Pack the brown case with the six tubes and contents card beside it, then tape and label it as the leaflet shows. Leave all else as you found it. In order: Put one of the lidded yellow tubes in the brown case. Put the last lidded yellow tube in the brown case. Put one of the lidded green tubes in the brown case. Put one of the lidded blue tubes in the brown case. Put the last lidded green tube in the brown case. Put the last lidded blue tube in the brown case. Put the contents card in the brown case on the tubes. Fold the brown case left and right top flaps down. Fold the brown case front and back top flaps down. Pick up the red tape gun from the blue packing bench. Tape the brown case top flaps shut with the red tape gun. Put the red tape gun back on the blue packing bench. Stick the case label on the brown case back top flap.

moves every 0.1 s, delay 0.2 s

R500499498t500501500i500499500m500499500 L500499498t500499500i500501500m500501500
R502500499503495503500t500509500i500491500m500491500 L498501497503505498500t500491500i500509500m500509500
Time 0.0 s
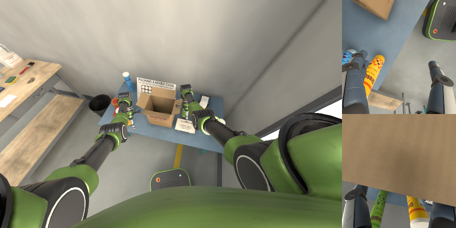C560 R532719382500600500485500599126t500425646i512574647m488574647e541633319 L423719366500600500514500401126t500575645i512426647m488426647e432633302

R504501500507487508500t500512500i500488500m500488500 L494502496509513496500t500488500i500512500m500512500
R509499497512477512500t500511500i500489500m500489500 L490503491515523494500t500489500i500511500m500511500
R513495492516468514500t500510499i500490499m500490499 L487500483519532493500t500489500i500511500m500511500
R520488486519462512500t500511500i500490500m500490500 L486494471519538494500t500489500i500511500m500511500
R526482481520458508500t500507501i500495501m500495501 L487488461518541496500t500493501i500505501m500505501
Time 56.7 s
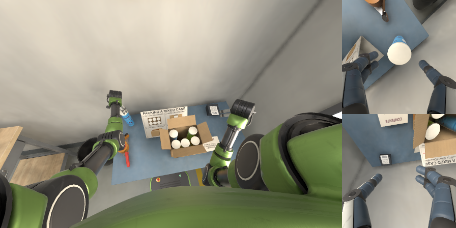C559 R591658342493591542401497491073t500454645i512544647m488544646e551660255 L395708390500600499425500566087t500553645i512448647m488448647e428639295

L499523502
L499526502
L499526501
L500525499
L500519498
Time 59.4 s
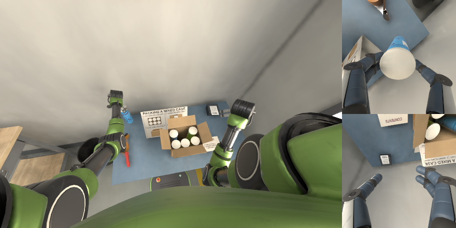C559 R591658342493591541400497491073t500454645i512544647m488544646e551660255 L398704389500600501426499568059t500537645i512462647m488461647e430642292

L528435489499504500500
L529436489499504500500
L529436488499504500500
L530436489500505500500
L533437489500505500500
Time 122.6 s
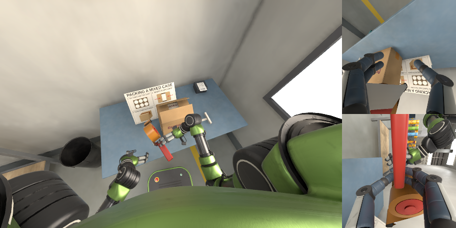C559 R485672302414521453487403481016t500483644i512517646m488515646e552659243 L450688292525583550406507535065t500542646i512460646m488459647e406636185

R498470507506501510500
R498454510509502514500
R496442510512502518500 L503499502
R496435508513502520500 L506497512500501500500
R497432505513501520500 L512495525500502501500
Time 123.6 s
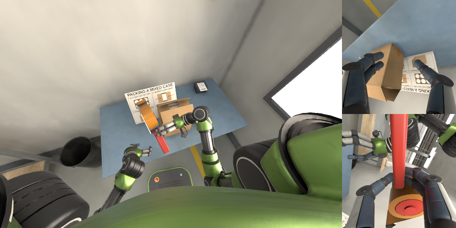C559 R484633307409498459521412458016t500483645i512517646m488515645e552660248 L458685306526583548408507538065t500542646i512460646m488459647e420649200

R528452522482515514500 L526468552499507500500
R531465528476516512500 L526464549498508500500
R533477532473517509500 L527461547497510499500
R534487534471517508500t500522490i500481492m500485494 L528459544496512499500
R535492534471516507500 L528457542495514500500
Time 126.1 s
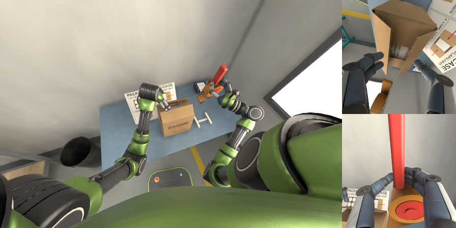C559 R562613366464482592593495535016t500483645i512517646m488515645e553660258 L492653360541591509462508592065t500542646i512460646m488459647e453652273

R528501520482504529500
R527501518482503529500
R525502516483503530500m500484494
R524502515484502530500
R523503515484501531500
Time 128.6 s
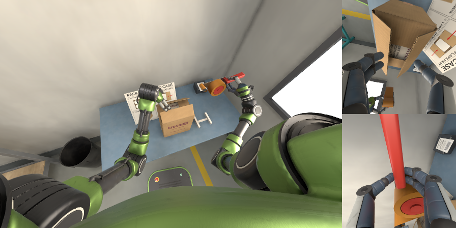C559 R597636392465514593516598491016t500484644i512517646m488518646e565657272 L492653360541591509462508592065t500542646i512460646m488459647e453652273

hold
hold
R500521500499499501500
R501543502
R501561502499498501500
R500566500
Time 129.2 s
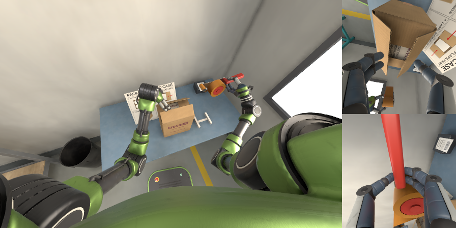C559 R597640392464514592516598491016t500484644i512517646m488518646e565657272 L492653360541591509462508592065t500542646i512460646m488459647e453652273

R498567496500499502500
R496567493501501502500
R494565488502502502500
R492563485503503502500
R489555483502503502500
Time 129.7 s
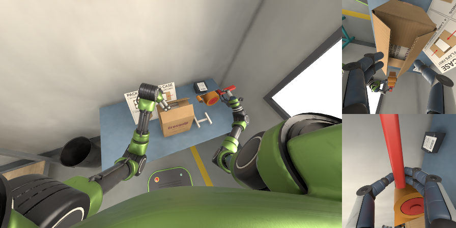C559 R597668392463513592514599492016t500484644i512517646m488518646e566656274 L492653360541591509462508592065t500542646i512460646m488459647e453652273

R487544485501503502500
R487528488
R489515492
R492505496500500501500
hold
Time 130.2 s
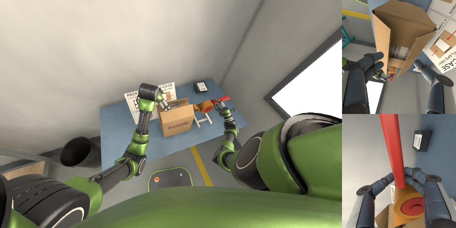C559 R593688387467509594512599494016t500484644i512517646m488518646e567656275 L492653360541591509462508592065t500542646i512460646m488459647e453652273

hold
hold
L499505498
L499512498
Rt500519492 L498520497
L498524497501500499500
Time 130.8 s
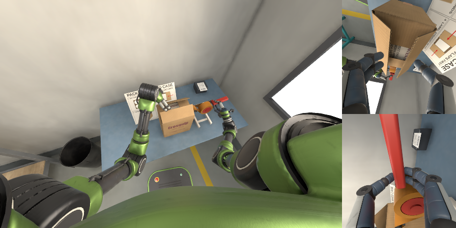C559 R591690386467509594512599495016t500484644i512517646m488518646e566656275 L492653360541591509462508592065t500542646i512460646m488459647e453652273

L498527497
L498527497
L498527497
R499499498 L498526497500499500500
R497499496503501501500 L499524497
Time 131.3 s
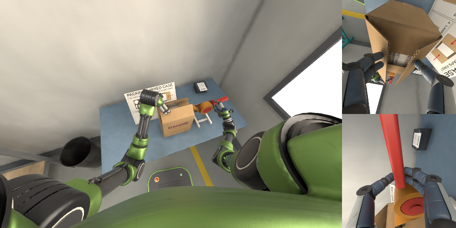C559 R591689386467509594512599494016t500484644i512517646m488518646e567656275 L491663360542590510462508592066t500542646i512459646m488459647e451655267

R495498494506503501500 L499522498i500501501
R492498494506503500500 L499518498t500501500
R491497495504502499500 L499515498
R491497497502500499500
R491496497501500498500 L499508498t500504501i500498501
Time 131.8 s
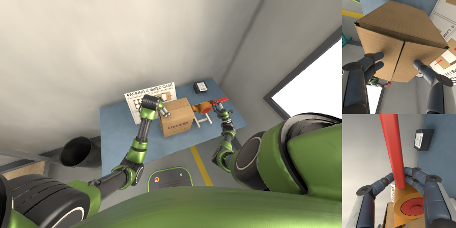C559 R590689385469505595512599499016t500484644i512517646m488518646e566656275 L491671360542590511461507592063t500540645i512460646m488459647e449656264

R492497498501500499500
R493498498 Lt500505501
R494498498 Li500497501
R495497498 Lt500506501
R495498498
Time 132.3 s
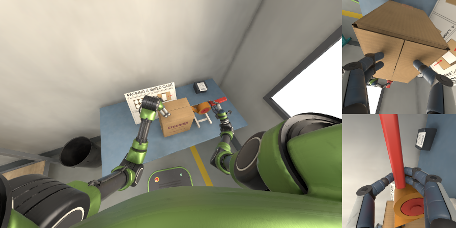C559 R587689385470503595515599501016t500484644i512517646m488518646e564657274 L491672360541590511461506592063t500540645i512460647m488459647e449656263

Lt500507501
Li500496501
Lt500508501
Li500495500
hold
R496498499 Lt500509501i500494500
R495496500
R495490500
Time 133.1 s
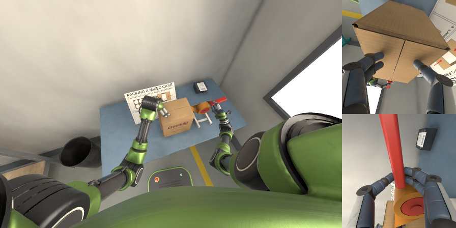C559 R586688385470503595515599502016t500484644i512517646m488518646e563657273 L491672360541590512461506592064t500540645i512460646m488459647e449656263

R495483500 Lt500509501
R496478499 Lt500510500
R496474499m500478491
R497473499
R497473499 Lt500510500i500495501
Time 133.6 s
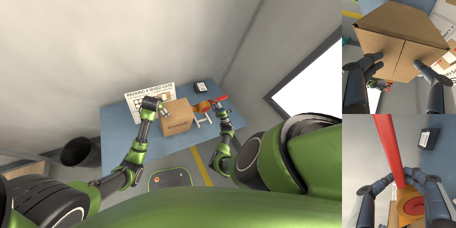C559 R586683385470503595516599501016t500484644i512516646m488519646e561658271 L491672360541590512461506592065t500541646i512459646m488459647e449656263

R497473499
R497472499
R499468500501499499500 Lt500510501
R501462500502499493500 Li500496501
R501458500504499487500
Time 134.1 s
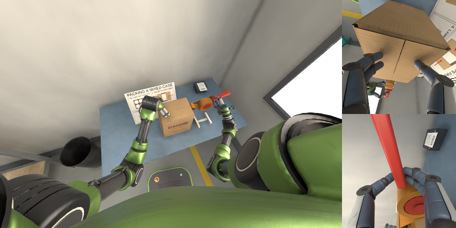C559 R586672385470504595516599501016t500484644i512516646m488519646e558659266 L491672360541590511461506592067t500542645i512458647m488459647e449656263

R498458499506500483500
R493460498507500481500 Lt500509500
R488462496507500479500
R484463495507500478500 Li500497501
R482464494507500478500
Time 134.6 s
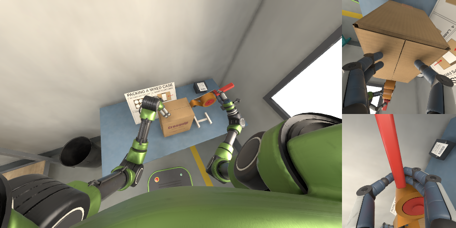C559 R585656385470504595537592508016t500484644i512516646m488518646e557659265 L491672360541590512461506592067t500543646i512458647m488459647e449656263

R480466494507500478500
R479467494507500478500 Li500497500
R476469493507500478500
R474470492508500478500 Lt500508500
R471472491508499478500 Li500498500
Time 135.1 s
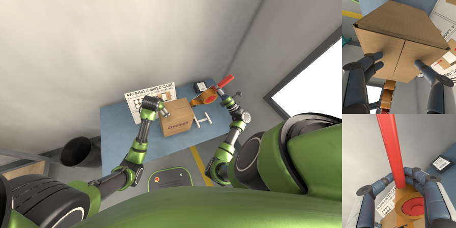C559 R577641383472506596568572516016t500484644i512516646m488518646e555660262 L491672360541590512461506592067t500543646i512458647m488459647e449656263

R470474490508499477500
R468476490507499477500
R467478490507500477500
R472482491506500481500
R482489494504500488500
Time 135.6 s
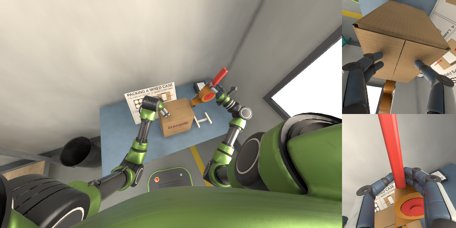C559 R565631379473505596586546521016t500484644i512516646m488517646e553660259 L491672360541590512461506592067t500543646i512458647m488459647e449656263

Li500499500
Lt500507500
hold
hold
R499499500500499499500 Li500499501
R497498499501499498500
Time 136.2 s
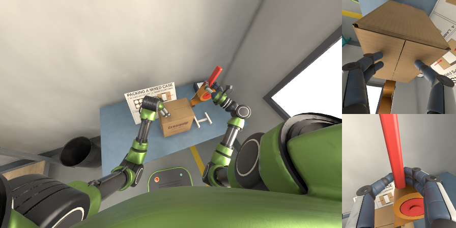C559 R560628378474505596592533523016t500484644i512516646m488517646e551660257 L491672360541590512461506592067t500543645i512458646m488459647e449656263

R487495496503499493500
R475491493506499486500 Li500500501
R466490490507499481500
R462490488508499479500 Lt500506501
R461492487507499479500
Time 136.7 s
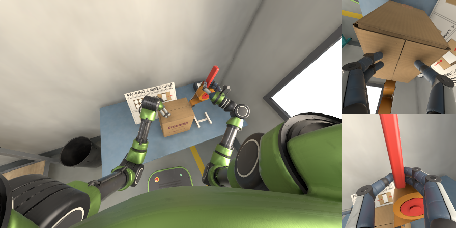C559 R555626377474504596594522525016t500483645i512516646m488517646e551660256 L491672360541590511461506592067t500543645i512458647m488459647e449656263

R460493487507499479500
R460495487507499479500
R462498488506499480500
R473502491504500485500 Li500501500
R485506495
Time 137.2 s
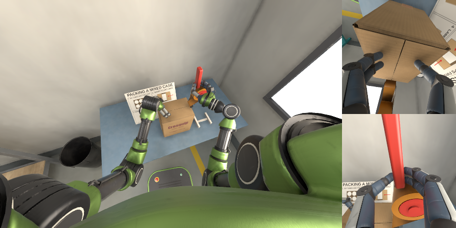C559 R539623372474503596596490526016t500483645i512516646m488516646e549660250 L491672360541590512461506592067t500542646i512458647m488459647e449656263

R494509498
R496510499
R493507498
R487504496
R478503494500499499500 Li500501500
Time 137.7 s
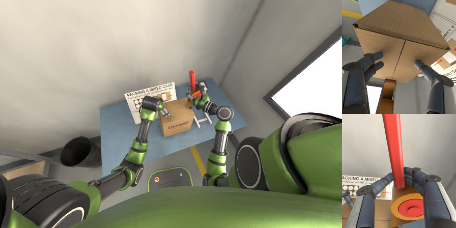C559 R533626370474503597595480526016t500483645i512516646m488516646e548659246 L491672360541590512461506592067t500543646i512458647m488459647e449656263

R471503492 Lt500505500
R467502491 Li500501500
R465502490 L497506500
R465502490 L487495498
R465502489 L474483498498499499500i500502500
